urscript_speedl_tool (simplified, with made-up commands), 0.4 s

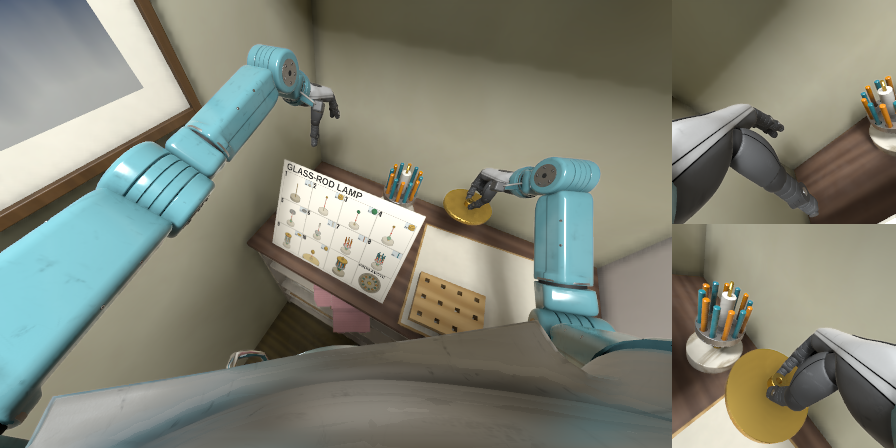R 374 471 408, -17 99 2, 14 0 99, 8, tips 16 29 124, 15 60 126, 7 45 63. L -29 345 557, 10 99 12, -46 15 -87, 96, tips 15 12 123, 21 -106 124, 4 -106 125. Base. Camera 701, 0 82 57, 100 0 0

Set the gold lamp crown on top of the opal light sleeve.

right: speedl(in_tool([0.195, 0.114, -0.080, -0.02, 0.02, 0.02]), a=5)
right: rq_move(255)
right: set_thumb([0.000, 0.000, 0.000])
right: set_index([0.000, 0.000, 0.000])
right: set_middle([0.000, 0.000, 0.000])
left: speedl(in_tool([0.000, 0.000, 0.000, 0.00, 0.00, 0.00]), a=5)
left: rq_move(0)
left: set_thumb([0.000, 0.000, 0.000])
left: set_index([0.000, 0.000, 0.000])
left: set_middle([0.000, 0.000, 0.000])
set_base([0.000, 0.000, 0.000])
